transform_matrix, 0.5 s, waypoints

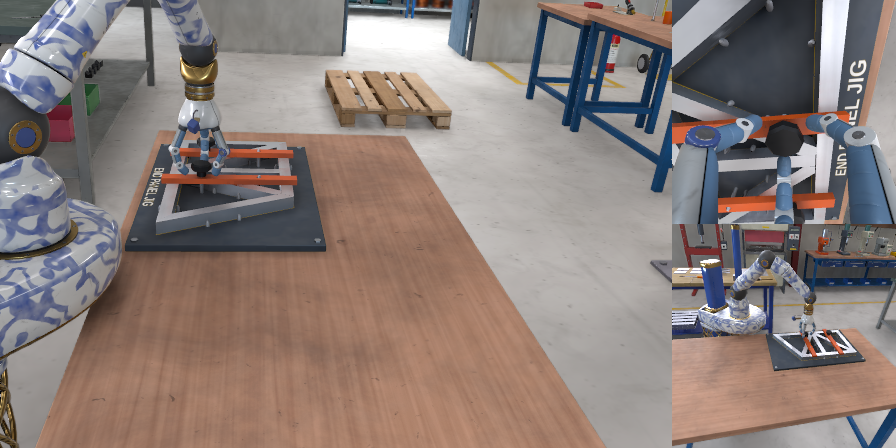R 537 98 77, 0 0 -100, -11 99 0, 58, tips 0 -37 147, 31 18 147, -32 19 147. Base. Camera -467 -913 604, 76 50 -42, 57 -82 6
matrix: -0.994 -0.113 0.004 0.537 -0.113 0.994 0.001 0.098 -0.004 0.001 -1.000 0.077; gripper: 0.058; thumb: 0.000 -0.037 0.147; index: 0.031 0.018 0.147; middle: -0.032 0.019 0.147
base: 0.000 0.000 0.000

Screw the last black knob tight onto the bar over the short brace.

matrix: -0.506 -0.862 0.006 0.537 -0.862 0.506 0.008 0.098 -0.010 -0.001 -1.000 0.077; gripper: 0.057
